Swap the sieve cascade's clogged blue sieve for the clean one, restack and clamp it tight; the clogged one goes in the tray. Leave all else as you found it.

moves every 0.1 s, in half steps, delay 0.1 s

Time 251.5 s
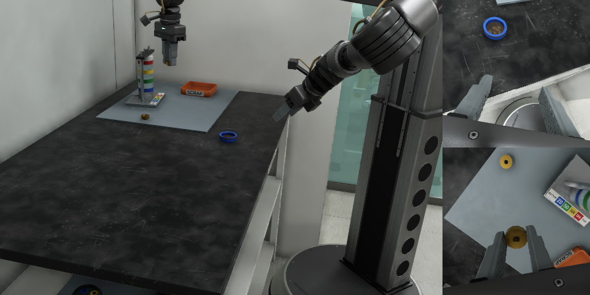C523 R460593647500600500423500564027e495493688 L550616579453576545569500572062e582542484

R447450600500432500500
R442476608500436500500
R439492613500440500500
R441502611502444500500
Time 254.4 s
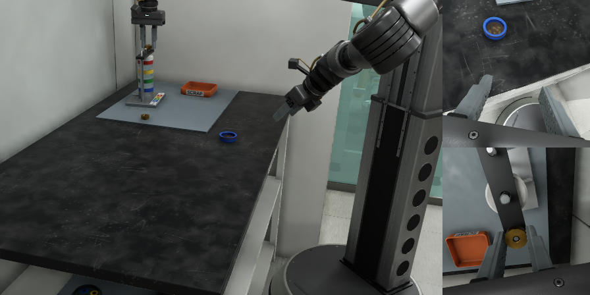C523 R439594687500600500406500533027e495498688 L550616579453576545569500572062e582542484

R498504500500610500500
R498504500500610500500e502510500
R498504500500612500500
R498504500500610500500
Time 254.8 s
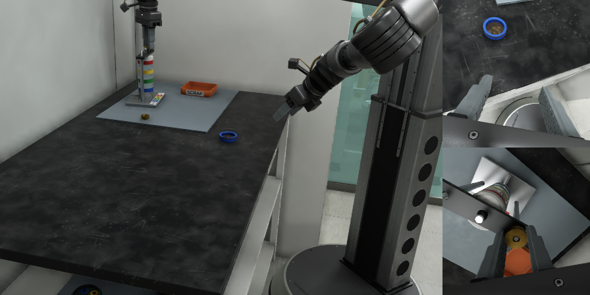C523 R439594687500600500449500586027e495500688 L550616579453576545569500572062e582542484

R498502500500610500500
R498502500500612500500
R498502500500610500500
R498502500500610500500
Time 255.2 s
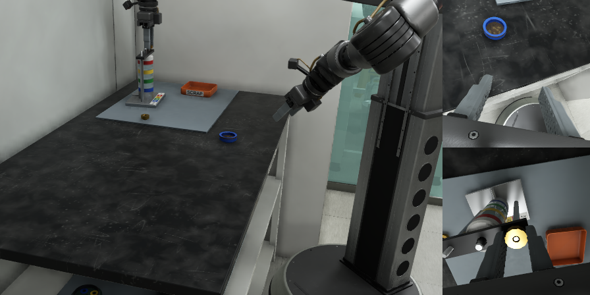C523 R439594687500600500526500597027e496502688 L550616579453576545569500572062e582542484

R498502500500612500500
R498502500500612500500
R498502500500610500500
R498502500500610500500
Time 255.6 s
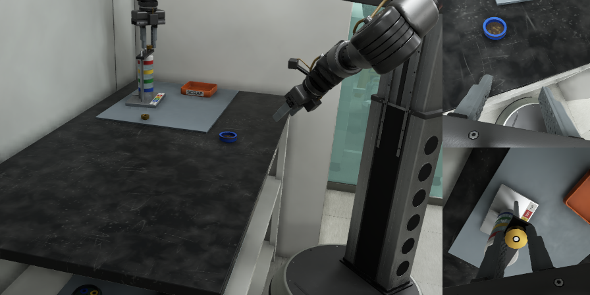C523 R439594687500600500591500540027e496505688 L550616579453576545569500572062e582542484

R498502500500612500500
R498502500500612500500
R498502500500610500500e502498500
R498502500500610500500
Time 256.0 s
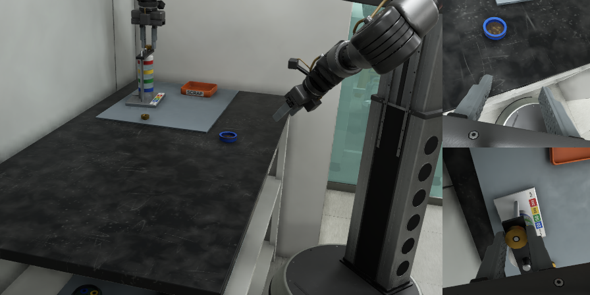C523 R439594687500600500596500471027e496507688 L550616579453576545569500572062e582542484

R500502500500610500500e498498500
R500502500500610500500
R500502500500612500500e498500500
R500502500500612500500
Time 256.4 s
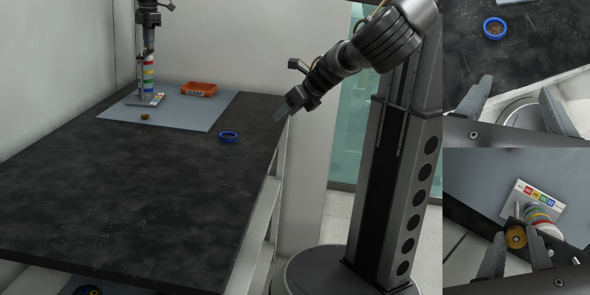C523 R439595687500600500546500411027e496507688 L550616579453576545569500572062e582542484

R500502500500610500500e500502500
R500502500500610500500
R500502500500608500500e500498500
R500502500500602500500
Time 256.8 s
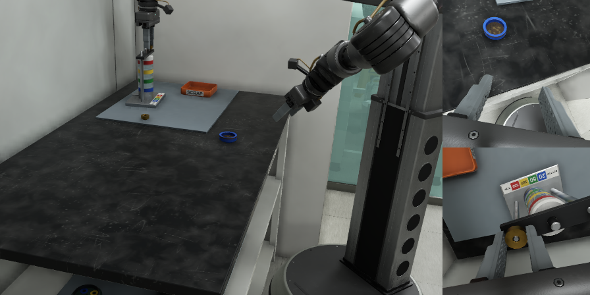C523 R439595687500600500468500405027e496507688 L550616579453576545569500572062e582542484

R500502500500592500500
R500502500500556500500
hold
R500502500500504500500
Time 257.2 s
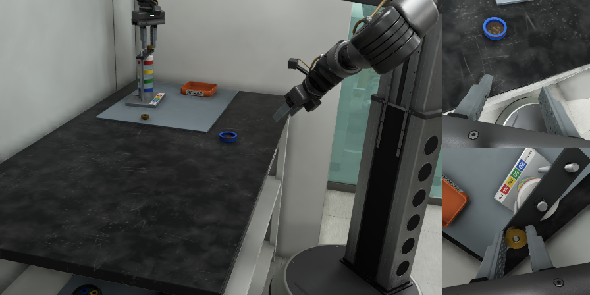C523 R439595687500600500425500434027e496508688 L550616579453576545569500572062e582542484

hold
hold
R500502500500498500510
hold
hold
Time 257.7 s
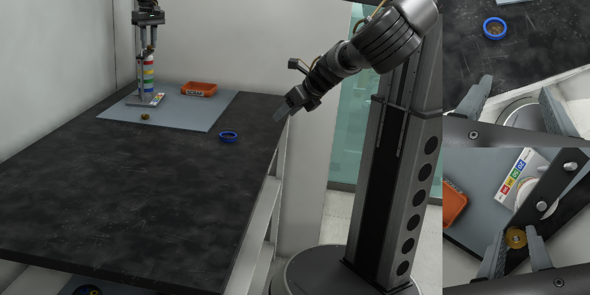C523 R439595687500600500424500435032e496508688 L550616579453576545569500572062e582542484

hold
R500498500500486500500
R500498500500462500500
R500498500500434500500
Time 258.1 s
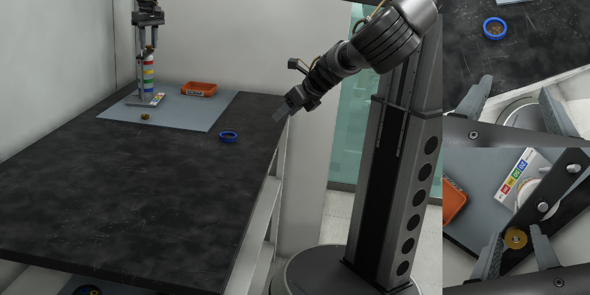C523 R439595687500600500429500430037e496508688 L550616579453576545569500572062e582542484

R500500500500408500500
R500498500500394500500
R500498500500390500500
R500498500500388500500e498484502
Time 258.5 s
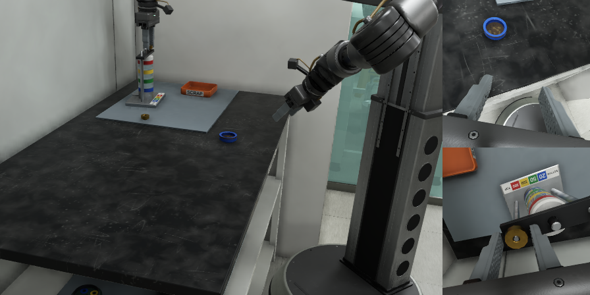C523 R439595688500600500499500400037e496506688 L550616579453576545569500572062e582542484

R500500498500388500500
R502500498500386500500
R502500500500388500500
R500498502500390500500
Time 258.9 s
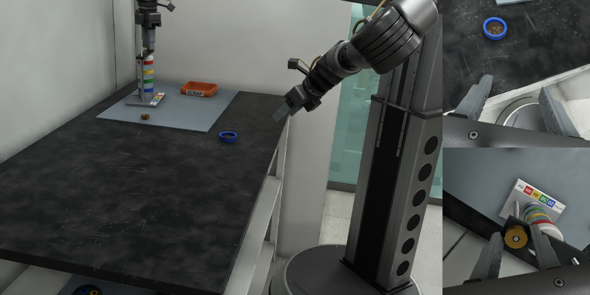C523 R439595687500600500572500431037e496503688 L550616579453576545569500572062e582542484

R500498502500390500500
R500500500500388500500
R500500498500388500500e495482497
R500498498500388500500
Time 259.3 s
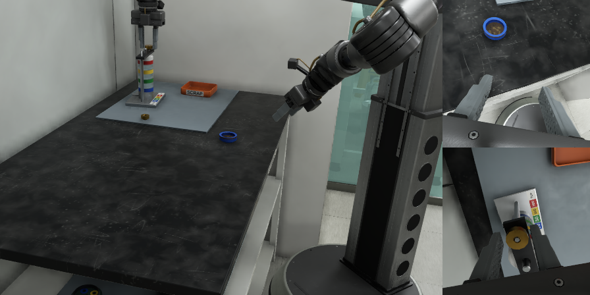C523 R439595688500600500600500504037e495501688 L550616579453576545569500572062e582542484

R500498500500386500500
R502500500500388500500
R500500500500388500500
R500500500500388500500 L500500500
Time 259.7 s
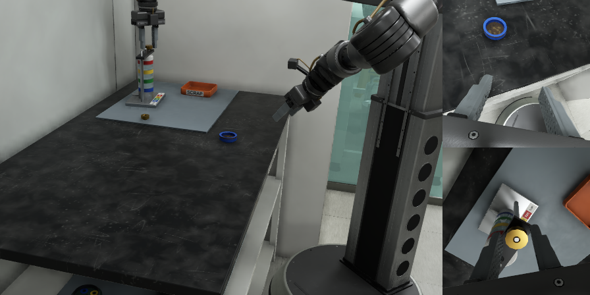C523 R439595688500600500573500569037e495499688 L550616579453576545569500572062e582542484

R502498498500388500500
R500498498500388502500e503496506
R500498500500388500500
R500500502500388500500e500502500
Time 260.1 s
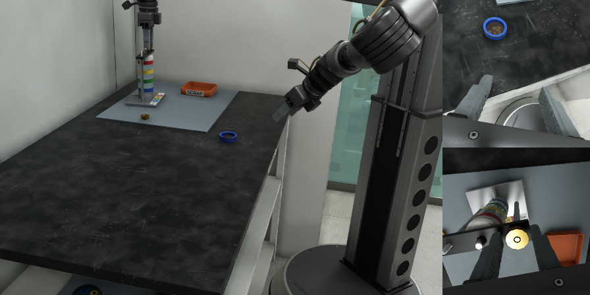C523 R439595687500600500500500600037e495497688 L550616579453576545569500572062e582542484

R500500500500388500500
R500500500500390500500e502504502
R500498498500388500500
R502498502500388500500e501502504
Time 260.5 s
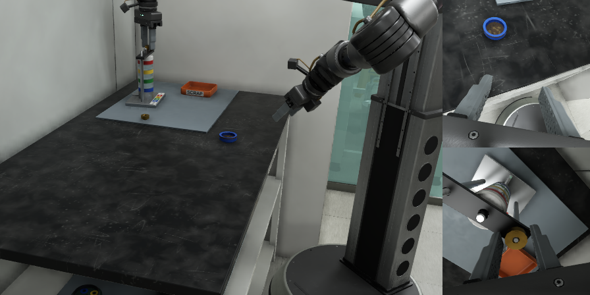C523 R439595687500600500427500569037e495497688 L550616579453576545569500572062e582542484

R502498500500388500500
R500500500500392500500
R500500500500398500500
R500500500500422500500
